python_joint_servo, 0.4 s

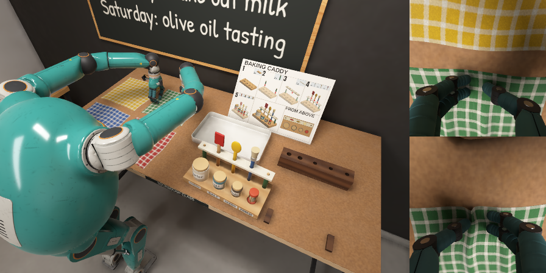R joints 102 34 -77 54 90 -83 -140, 629 -99 16, -1 0 -100, -100 -4 1, 24, tips 0 -20 143, 12 22 145, -12 21 145. L joints 102 35 -78 57 -90 83 45, 624 102 15, -1 0 -100, 100 3 -1, 17, tips 0 16 142, 12 -19 144, -12 -19 145. Torso joints 419. Base. Camera -192 -674 828, 61 35 -71, 50 -87 0
right.servo_j([1.782, 0.586, -1.352, 0.941, 1.562, -1.444, -2.447])
right.gripper.move(0.024)
right.move_thumb(0.000, -0.020, 0.143)
right.move_index(0.012, 0.022, 0.145)
right.move_middle(-0.012, 0.021, 0.145)
left.servo_j([1.780, 0.610, -1.362, 0.987, -1.575, 1.441, 0.789])
left.gripper.move(0.017)
left.move_thumb(0.000, 0.016, 0.142)
left.move_index(0.012, -0.019, 0.144)
left.move_middle(-0.012, -0.019, 0.145)
torso.move(0.419)
base.move(0.000, 0.000, 0.000)

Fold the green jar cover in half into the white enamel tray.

right.servo_j([1.781, 0.583, -1.353, 0.935, 1.562, -1.444, -2.451])
right.gripper.move(0.017)
right.move_thumb(0.000, -0.016, 0.143)
right.move_index(0.012, 0.017, 0.145)
right.move_middle(-0.012, 0.018, 0.145)
left.servo_j([1.779, 0.608, -1.362, 0.983, -1.577, 1.439, 0.788])
left.gripper.move(0.029)
left.move_thumb(0.000, 0.022, 0.145)
left.move_index(0.012, -0.022, 0.147)
left.move_middle(-0.012, -0.022, 0.147)
